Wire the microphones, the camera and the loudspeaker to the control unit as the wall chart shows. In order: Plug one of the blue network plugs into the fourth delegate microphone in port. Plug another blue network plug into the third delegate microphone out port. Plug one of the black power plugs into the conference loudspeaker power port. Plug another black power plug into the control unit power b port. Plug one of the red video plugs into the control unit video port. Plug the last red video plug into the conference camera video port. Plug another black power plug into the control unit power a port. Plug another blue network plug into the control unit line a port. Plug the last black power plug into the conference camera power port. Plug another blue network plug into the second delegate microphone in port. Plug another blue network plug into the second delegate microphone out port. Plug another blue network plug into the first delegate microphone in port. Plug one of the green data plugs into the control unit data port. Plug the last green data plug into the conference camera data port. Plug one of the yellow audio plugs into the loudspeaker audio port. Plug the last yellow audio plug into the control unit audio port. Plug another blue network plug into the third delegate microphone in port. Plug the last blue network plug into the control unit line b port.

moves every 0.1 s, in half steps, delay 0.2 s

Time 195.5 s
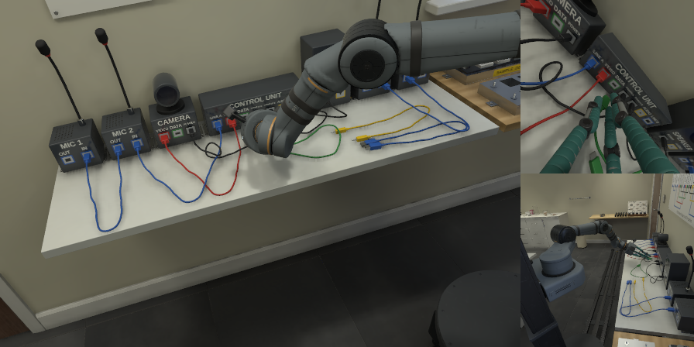C538 R483645478476545586487411543020e540569404

hold
hold
hold
R493498524499502503500
R487496548497502503500
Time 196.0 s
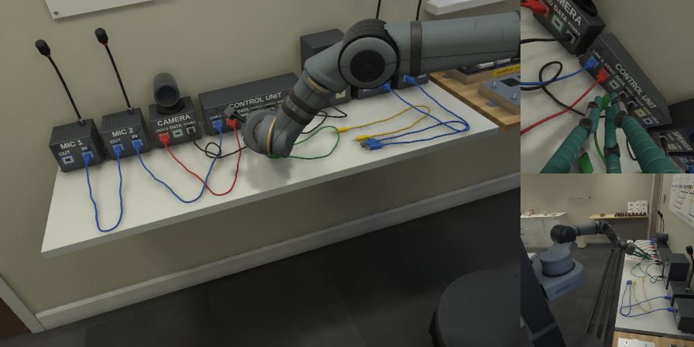C538 R483645478476545586487411543020e540569404

R487500555
R487500544
R488500530
R492498523
R497500514
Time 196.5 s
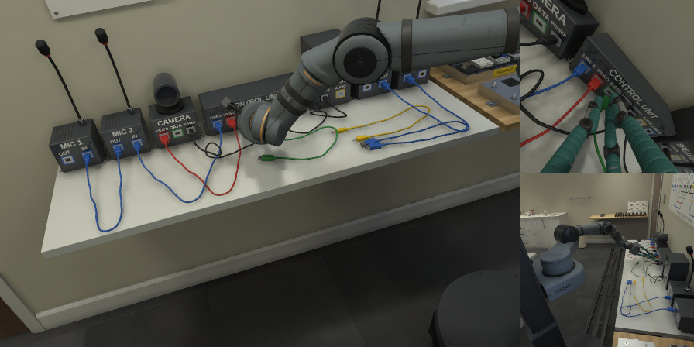C538 R480645489476546586489411545020e539571413

hold
R496500512
hold
hold
hold
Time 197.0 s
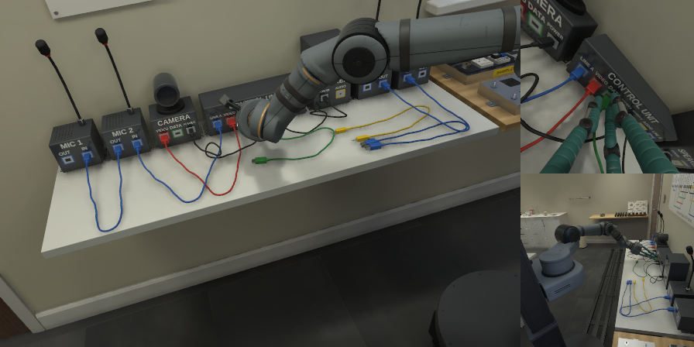C538 R480645490476547585489412545020e539571414

hold
hold
hold
R497500519
R494500524
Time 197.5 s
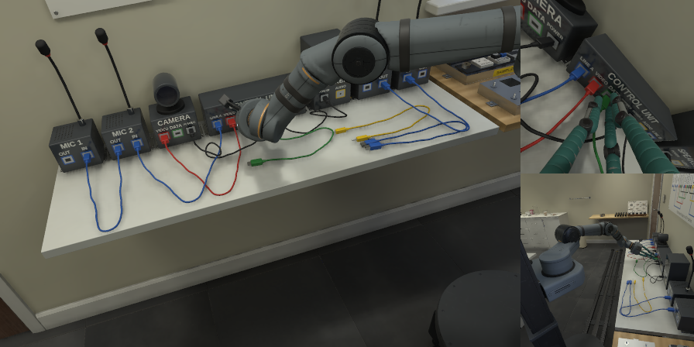C538 R480645490476547585489412545020e539571414

R493500526
R493500531
R492500529
R496500521
R497500510
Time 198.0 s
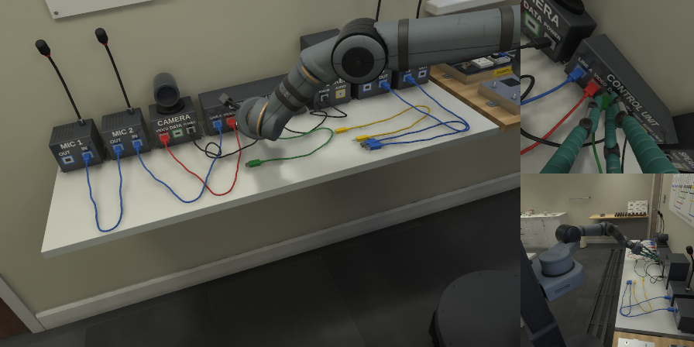C538 R479645492476547585488412546020e539572415

R500500500
R502498499
R502498499
hold
hold
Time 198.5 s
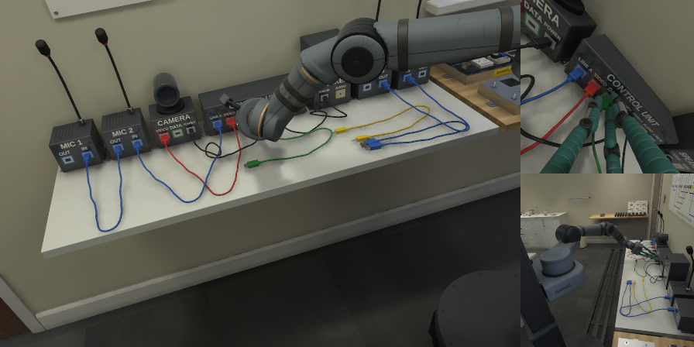C538 R479645492476546585489411545020e539571414

hold
R502498499500500500510
R501498497500500500508
hold
hold
hold
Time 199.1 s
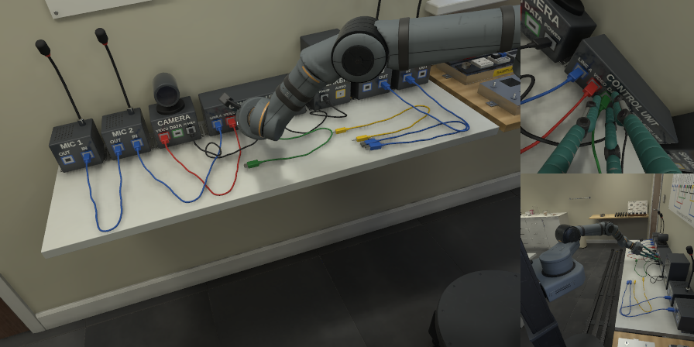C538 R479645491476546585489411545028e539571414

hold
R508476488
R518454476500494500500
R534446467503484501500
R557456469502476499500
R567460469502468499500
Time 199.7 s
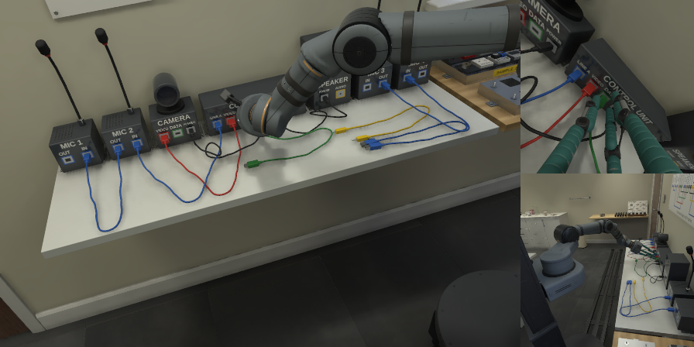C538 R482638488472546584487411544028e543560410

R573460467502466499500e592428489
R578462463499464498500
R578460463501464497500
R573462467502464499500
R569464468500466500500
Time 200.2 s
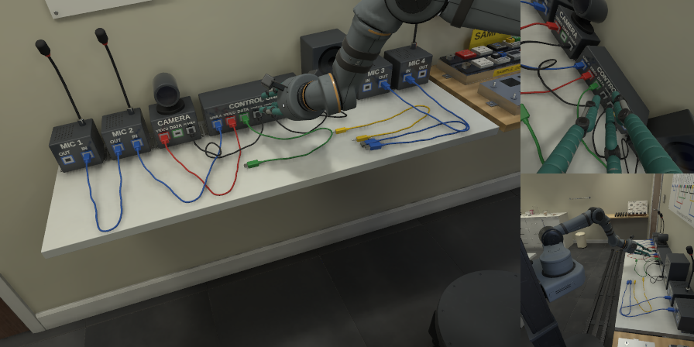C538 R501627478447546572474411538028e567540409

R558470473499472498500
R543476479501478497500
R525486488500486500500
hold
R498500501500498500500
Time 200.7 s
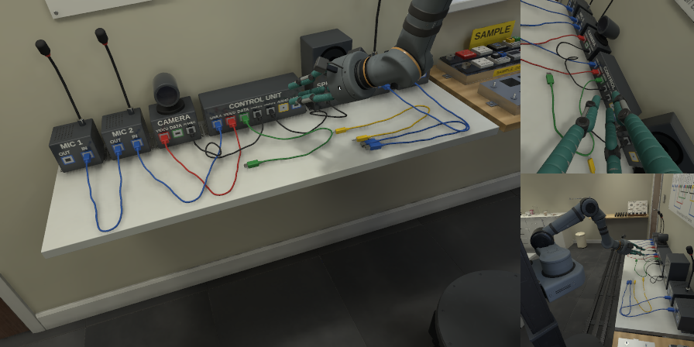C538 R516619470431546556465411529028e583530414

hold
hold
B504502500
B512509499
B523519499
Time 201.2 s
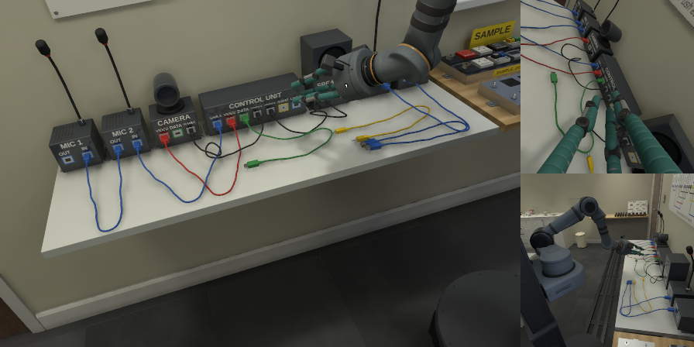C538 R516619470430546555465411529028e583530414

B533527498
B541534498
B545537497
R500500500 B546538497
B543536498
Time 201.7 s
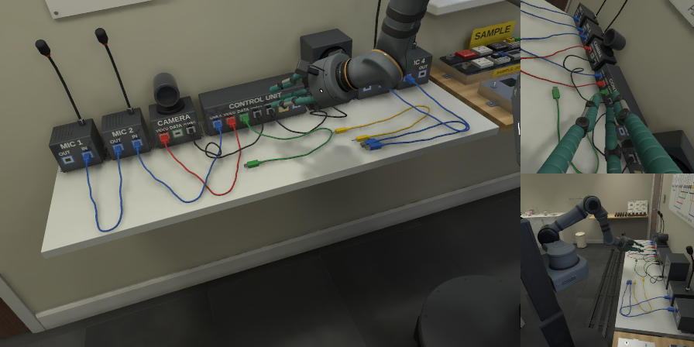C538 R497619465430546555465411529028e560530408

B539532498
B531525498
B520517499
B509508500
hold
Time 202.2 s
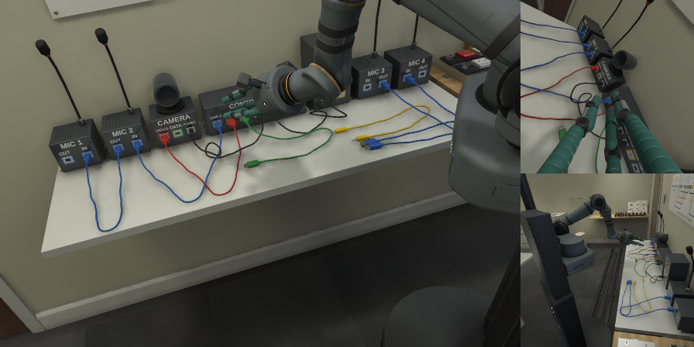C538 R471619459431546556465411530028e537530402

hold
hold
hold
hold
hold
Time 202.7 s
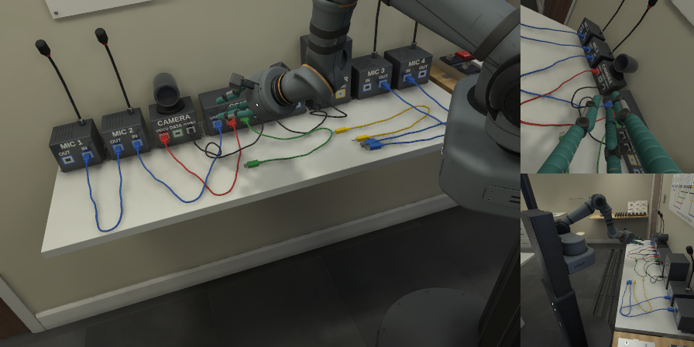C538 R471619459431546556465411530028e537530402

R519512499500490500500
R539528495502478499500
R553538494500468500500
R559544492500462500500e552528593
R563548490500462500500e553530606
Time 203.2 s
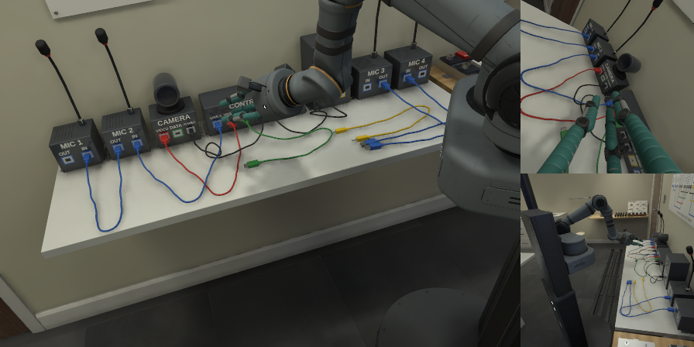C538 R476623458425546548462411525028e543533410

R563548490500462500500e559538610
R564546487498460501500e568540606
R562544488498460501500e569540597
R556548490500462500500e564548580
R546554490499466498500
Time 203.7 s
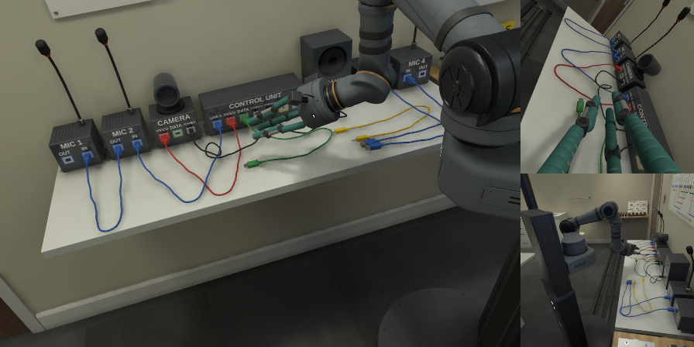C538 R492634455413545521456411511028e559543437

R523552493499478498500
R500544496
R493526499499498498500
hold
hold
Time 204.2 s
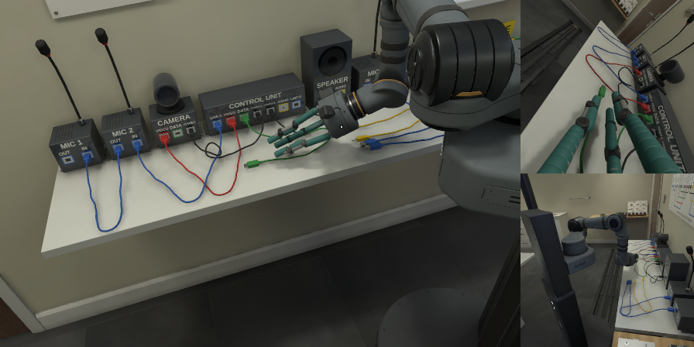C538 R499647453411545503455411502028e564554446

hold
hold
R485504500500492500500
R472506500500482500500
R464510501500478500500
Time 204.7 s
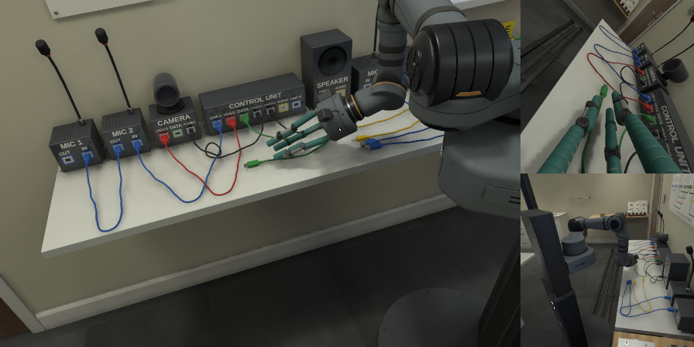C538 R498647454411546502454411501028e563554447

R462510502500478500500
R461510500500478500500
R464512501500478500500
R472518500500484500500
R480524499500492500500
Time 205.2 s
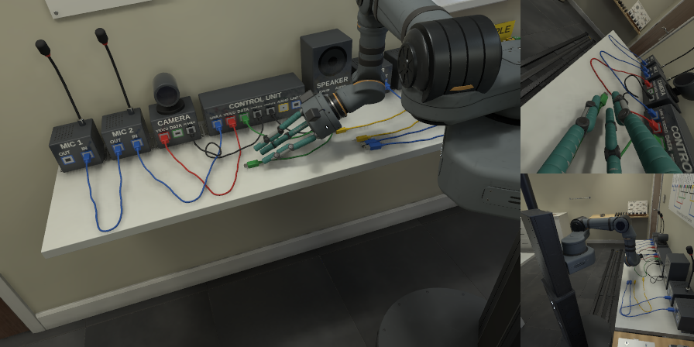C538 R488650454413546481455411491028e553559452

R491516499
Re501506491
hold
hold
hold
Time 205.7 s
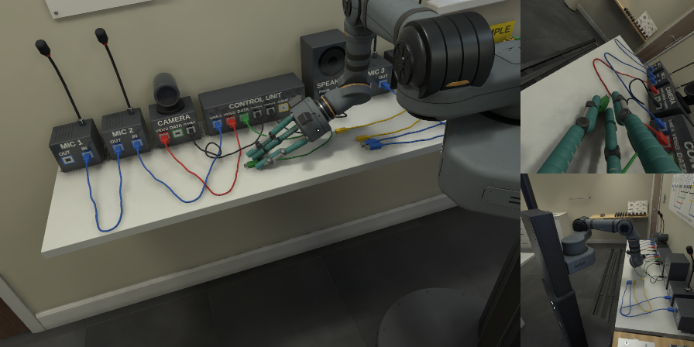C538 R485653454414545478456411490028e551563453

R499500503502500499481
R501500502
hold
hold
hold
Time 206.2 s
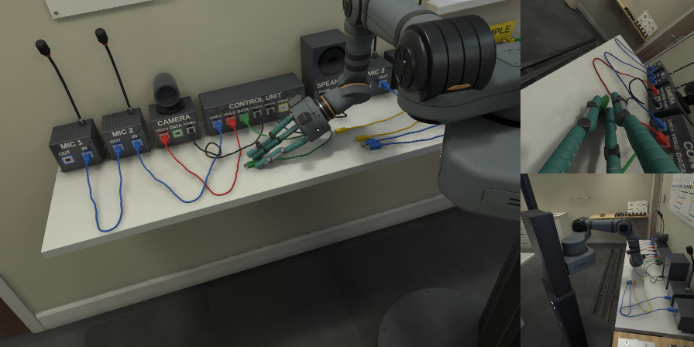C538 R485653454414546478456411489021e551562453

R503498501
R519488505
R536476509
R551464514498504501500
R550458517498510501500
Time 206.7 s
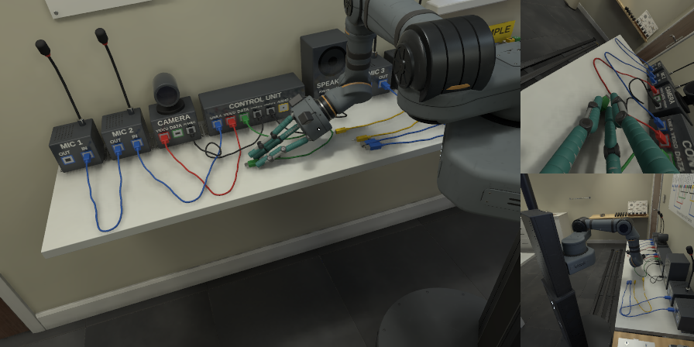C538 R489651455414546479455411489020e554560453

R513446512500520500500
R472436505500528500500e486436449
R451434500500534500500e469436433
R449436501501536502500
R451446502501538502500
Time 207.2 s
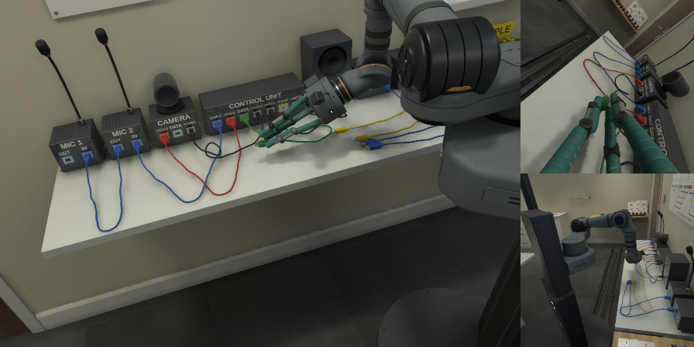C538 R489635458411546497454411499020e556544444

R449456503501536502500
R449468501501536502500
R449476501501536502500
R449486501501536502500
R449494503500538500500
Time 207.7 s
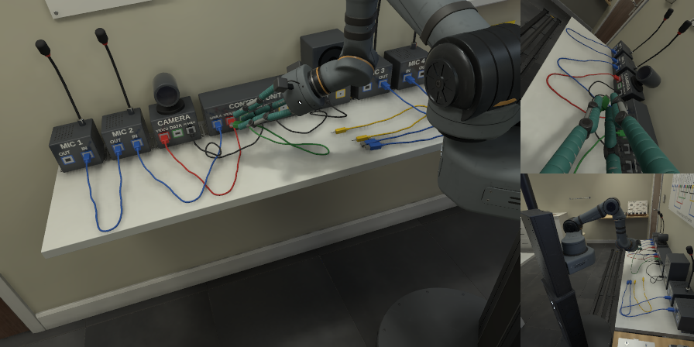C538 R477625458415546524456411513020e543533426

R449498501500538500500
R447500502501538502500
R447502502501538502500
R447506502500538500500
R446512500500538500500
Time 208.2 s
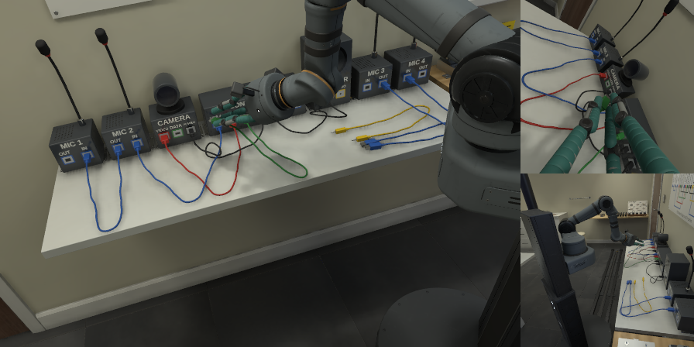C538 R464624459427545551463411527020e527534406

R448520499500538500500
R448530499502538499500
R446538500500538500500
R446546500500536500500
R445550503500536500500
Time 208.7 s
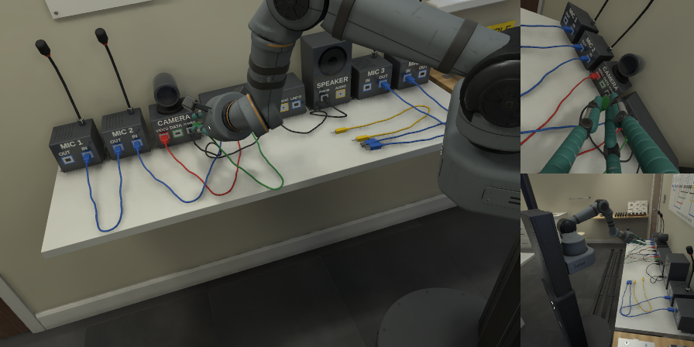C538 R450629460450546574474411538020e509544391

R447554508501534502500
R452552515501528502500
R467542524500516500500
R480530530498506501500
R492514523
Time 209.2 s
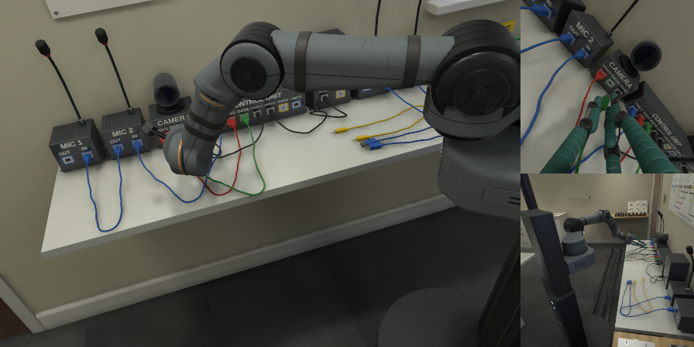C538 R437643462476545586487411544020e494566389

hold
R498500501
hold
hold
hold
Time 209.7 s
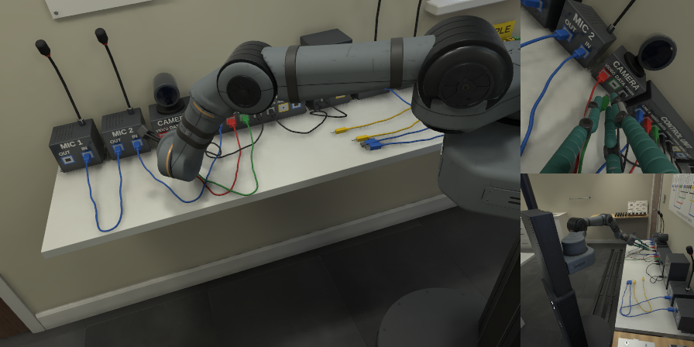C538 R436645465476546585488411544020e493568391

hold
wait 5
R499500503
R495498519
R491498536499500498500
R490498545
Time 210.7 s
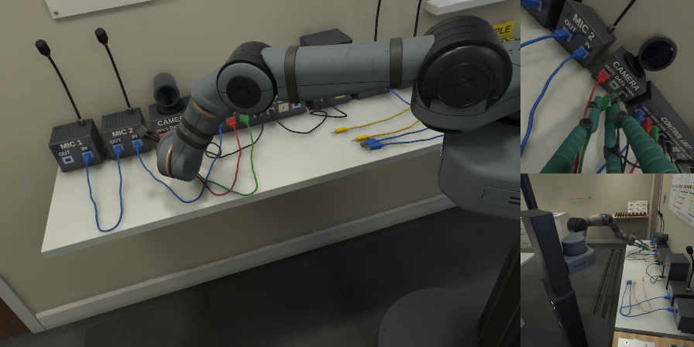C538 R435645467476546586488411544020e493568392

R488498541497500499500
R489498532
R491498525
R493500520
R496500517
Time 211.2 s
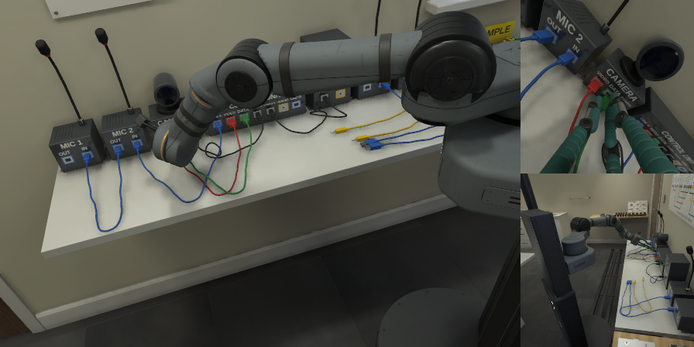C538 R433645477477547585487412545020e492570400

hold
hold
R496500512
hold
hold
hold
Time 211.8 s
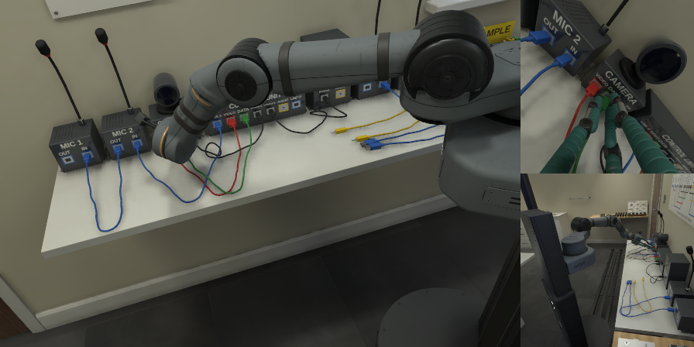C538 R432645477477548585487412546020e492570401

R497500519
R494500524
R494500528
R493500531
R493500526
R496498521
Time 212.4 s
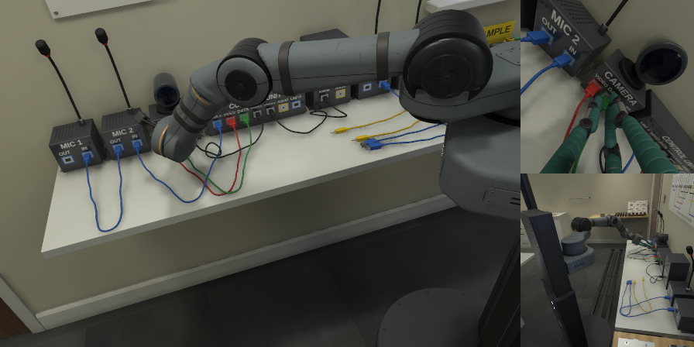C538 R432645479477548584486412546020e492571403

R497498510
R500498500
R502498499
R502498499
hold
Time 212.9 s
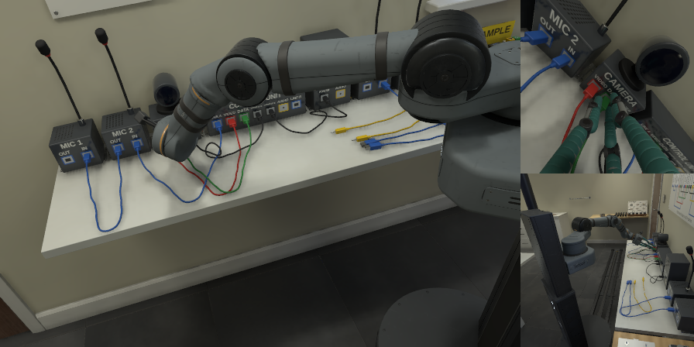C538 R432645479477548585487412546020e492570402

hold
R502498499500500500510
R502498499500500500508
hold
hold
hold
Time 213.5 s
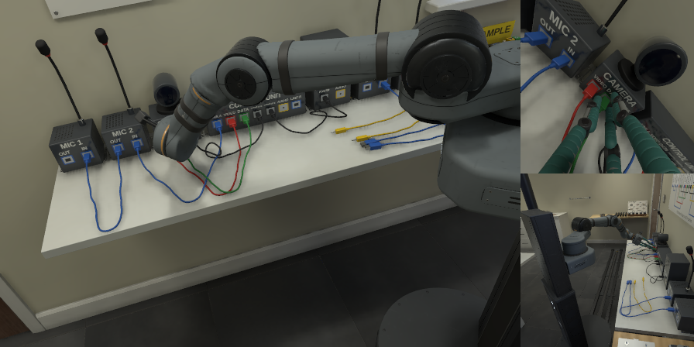C538 R432644479476548585487412546028e492570402

hold
R505476485502498499500
R512452471503494501500
R522444459501482502500
R533450453500470500500
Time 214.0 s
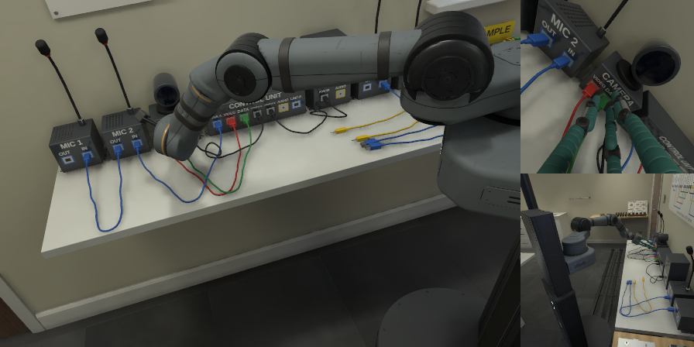C538 R433640476474547585486412544028e493564399

R538456450500464500500e566424476
R538460450500464500500e574438479
R539462452502464499500
R537462453502464499500
R536466455499466498500
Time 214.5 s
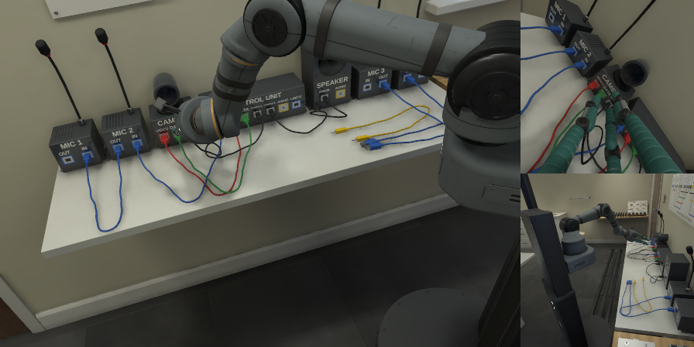C538 R443627462448546572473411537028e511544393

R531464458500468500500
R523472465500474500500
R516480476500482500500
R508490488500490500500
hold
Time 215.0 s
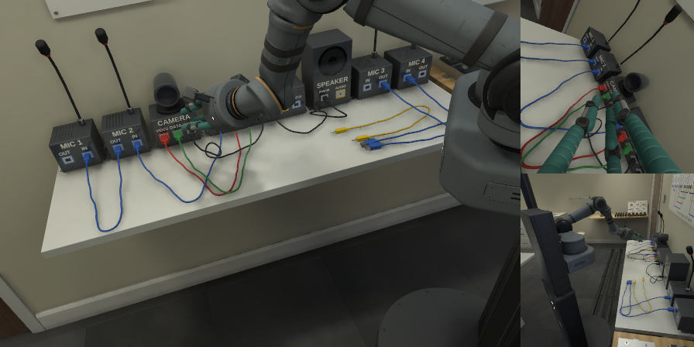C538 R451619452431546556464411529028e525533394

hold
hold
R498500501
hold
B498498500
B493494500
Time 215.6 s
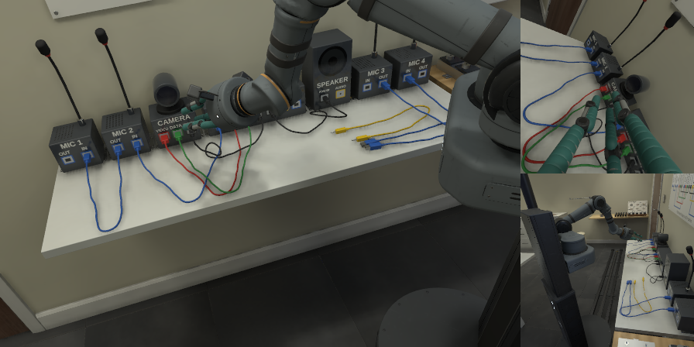C538 R451619451430546555464411529028e525532394

B486489500
B479482500
B472476500
B466472500
B461467500
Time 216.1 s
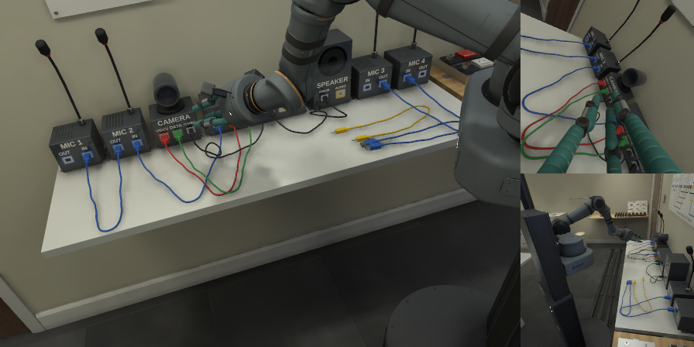C538 R464619455430546555464411529028e536532397

B456463500
B452460499
B450458499
B448457500
B447456500
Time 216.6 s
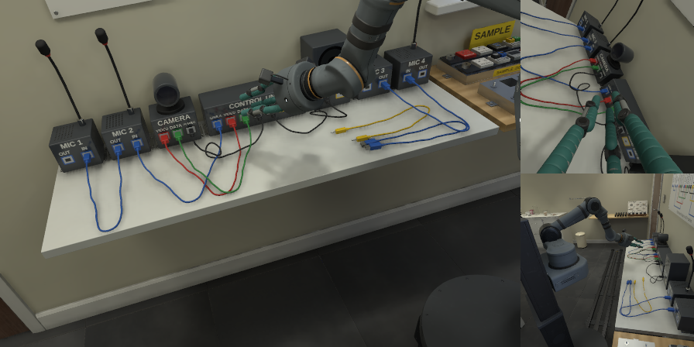C538 R492619464430546555464411529028e567532406

B448456500
B449457500
B451458500
B455462499
B458465499
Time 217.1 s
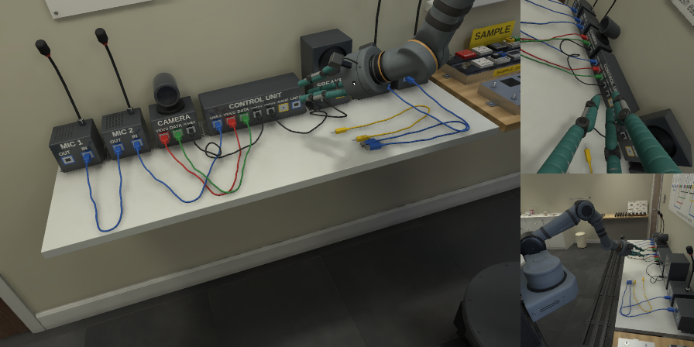C538 R528619474430546555464411529028e602532416

B464469500
B470475500
B476480500
B483485500
B490491500
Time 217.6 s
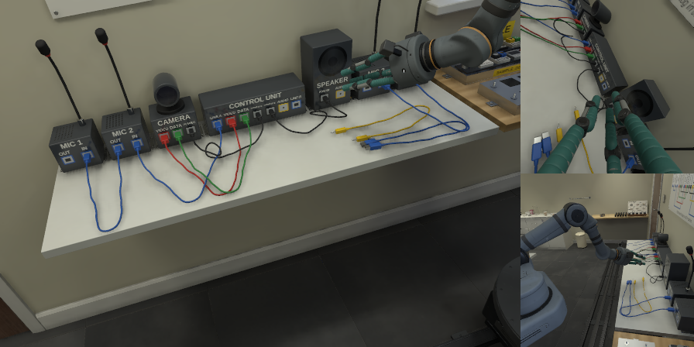C538 R551619480430546555464411529028e625532423

hold
hold
hold
hold
hold
